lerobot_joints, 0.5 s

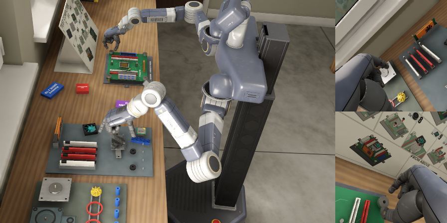R joints 65 89 -95 76 75 -50 26, 595 -419 59, 0 0 -100, 99 -16 0, 17, tips 15 24 124, 15 70 125, 6 44 74, -10 40 66, -22 39 59. L joints 80 84 -47 102 80 -98 15, 431 395 251, 1 1 -100, -100 0 -1, 72, tips 15 13 123, 15 -106 123, 6 -43 74, -10 -40 66, -21 -39 59. Torso joints 458. Base. Camera 286 1436 1293, -2 -75 -66, -99 -8 11
{"right_j1.pos": 65.2, "right_j2.pos": 88.8, "right_j3.pos": -95.0, "right_j4.pos": 75.7, "right_j5.pos": 75.0, "right_j6.pos": -50.2, "right_j7.pos": 25.8, "right_grip.pos": 18, "right_thumb_x.pos": 15.3, "right_thumb_y.pos": 24.2, "right_thumb_z.pos": 124.3, "right_index_x.pos": 14.8, "right_index_y.pos": 69.8, "right_index_z.pos": 125.2, "right_middle_x.pos": 6.5, "right_middle_y.pos": 43.6, "right_middle_z.pos": 74.1, "right_ring_x.pos": -9.9, "right_ring_y.pos": 40.0, "right_ring_z.pos": 65.9, "right_little_x.pos": -21.5, "right_little_y.pos": 39.5, "right_little_z.pos": 59.4, "left_j1.pos": 80.2, "left_j2.pos": 84.0, "left_j3.pos": -46.9, "left_j4.pos": 102.1, "left_j5.pos": 80.2, "left_j6.pos": -97.7, "left_j7.pos": 14.9, "left_grip.pos": 75, "left_thumb_x.pos": 15.1, "left_thumb_y.pos": 12.6, "left_thumb_z.pos": 122.8, "left_index_x.pos": 15.5, "left_index_y.pos": -105.6, "left_index_z.pos": 123.4, "left_middle_x.pos": 6.2, "left_middle_y.pos": -43.4, "left_middle_z.pos": 74.0, "left_ring_x.pos": -9.7, "left_ring_y.pos": -40.3, "left_ring_z.pos": 65.6, "left_little_x.pos": -21.4, "left_little_y.pos": -38.8, "left_little_z.pos": 59.3, "t1.pos": 458.1, "forward.pos": 0.0, "left.pos": 0.0, "turn_left.pos": 0.0}

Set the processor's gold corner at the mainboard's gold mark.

{"right_j1.pos": 65.1, "right_j2.pos": 88.8, "right_j3.pos": -95.0, "right_j4.pos": 75.7, "right_j5.pos": 74.9, "right_j6.pos": -50.2, "right_j7.pos": 25.8, "right_grip.pos": 41, "right_thumb_x.pos": 14.3, "right_thumb_y.pos": 4.2, "right_thumb_z.pos": 126.3, "right_index_x.pos": 13.9, "right_index_y.pos": 92.0, "right_index_z.pos": 127.2, "right_middle_x.pos": 6.2, "right_middle_y.pos": 43.6, "right_middle_z.pos": 74.2, "right_ring_x.pos": -9.9, "right_ring_y.pos": 40.2, "right_ring_z.pos": 65.6, "right_little_x.pos": -20.8, "right_little_y.pos": 39.6, "right_little_z.pos": 59.1, "left_j1.pos": 80.2, "left_j2.pos": 84.0, "left_j3.pos": -46.9, "left_j4.pos": 102.1, "left_j5.pos": 80.2, "left_j6.pos": -97.7, "left_j7.pos": 14.9, "left_grip.pos": 75, "left_thumb_x.pos": 15.5, "left_thumb_y.pos": 12.4, "left_thumb_z.pos": 123.0, "left_index_x.pos": 15.4, "left_index_y.pos": -106.1, "left_index_z.pos": 123.5, "left_middle_x.pos": 6.3, "left_middle_y.pos": -43.4, "left_middle_z.pos": 74.1, "left_ring_x.pos": -9.7, "left_ring_y.pos": -40.3, "left_ring_z.pos": 65.7, "left_little_x.pos": -20.9, "left_little_y.pos": -38.9, "left_little_z.pos": 58.5, "t1.pos": 458.1, "forward.pos": 0.0, "left.pos": 0.1, "turn_left.pos": 0.0}
